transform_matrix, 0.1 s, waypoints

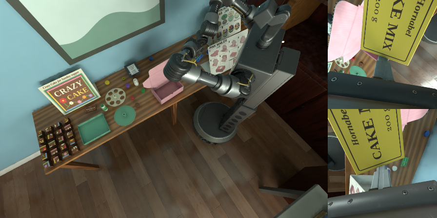R 445 -2 322, 28 -5 -96, 95 -13 29, 0. L 468 176 322, 29 -3 -96, -95 13 -29, 0. Base. Camera 187 814 1219, 24 -33 -91, -88 -47 -6
right matrix: 0.137 0.949 0.282 0.445 0.990 -0.127 -0.054 -0.002 -0.016 0.287 -0.958 0.322; gripper: 0.000
left matrix: -0.133 -0.947 0.292 0.468 -0.991 0.132 -0.025 0.176 -0.015 -0.293 -0.956 0.322; gripper: 0.000
base: 0.000 0.000 0.000

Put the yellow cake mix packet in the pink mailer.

right matrix: 0.133 0.949 0.286 0.446 0.991 -0.128 -0.037 0.003 0.002 0.288 -0.958 0.323
left matrix: -0.125 -0.949 0.289 0.468 -0.992 0.119 -0.037 0.170 0.001 -0.291 -0.957 0.323
base: 0.000 0.000 0.003
